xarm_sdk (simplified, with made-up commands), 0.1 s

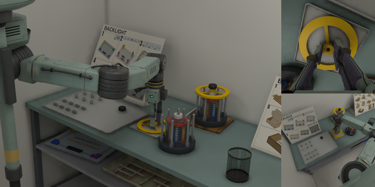R 706 -223 31, 0 0 -100, 93 37 0, 24. Camera -604 -1301 827, 70 61 -37, 67 -75 2
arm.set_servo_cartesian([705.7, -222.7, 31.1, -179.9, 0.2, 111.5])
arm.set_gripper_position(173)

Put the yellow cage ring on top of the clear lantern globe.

arm.set_servo_cartesian([706.0, -222.5, 35.1, -179.9, 0.2, 111.5])
arm.set_gripper_position(113)
